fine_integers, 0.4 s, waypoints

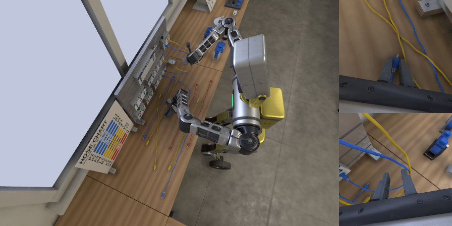R 384 -420 167, 24 -61 -76, -81 -56 20, 27. L 486 -21 16, 47 44 -76, 68 -74 0, 16. Base. Camera 329 456 1155, 11 -39 -91, -99 -14 -6
38399,-41962,16691,23133,-11085,6977,2653,48641,-2109,1645,-25501,-9912,-9313,1602,0,0,0

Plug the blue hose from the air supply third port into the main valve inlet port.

38389,-41952,16727,23134,-11082,6980,2654,48505,-2211,1563,-25511,-9907,-9319,1626,9,6,3
